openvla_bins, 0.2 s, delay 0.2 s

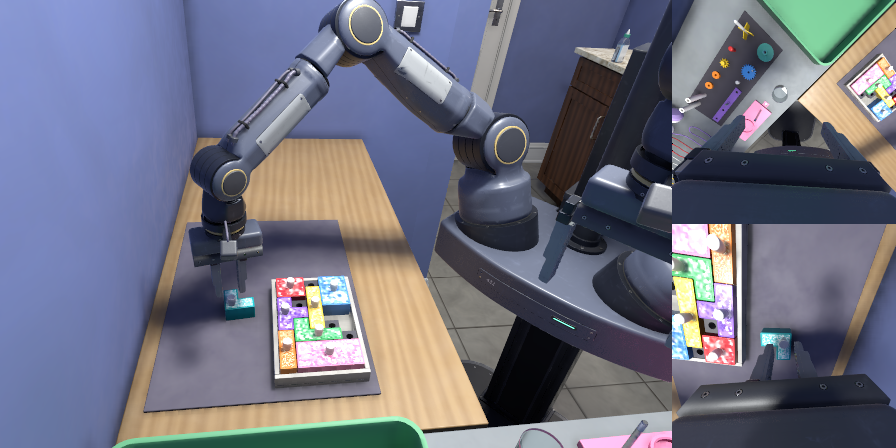R -186 110 806, -6 83 56, -93 15 -33, 28. L 268 74 451, -7 83 56, -71 -43 55, 110. Base. Camera 627, 7 -83 -56

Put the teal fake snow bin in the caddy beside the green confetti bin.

127 133 131 128 128 128 66 128 128 128 128 128 128 255 128 128 128
